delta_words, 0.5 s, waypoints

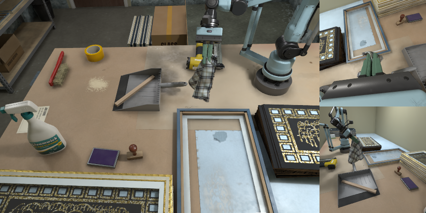R 151 551 710, -11 70 -70, -99 0 16, 7. Camera 776, -4 75 66, 100 5 0

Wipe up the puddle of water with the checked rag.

R right 29 up 11 near 117 ccw 9 close 2
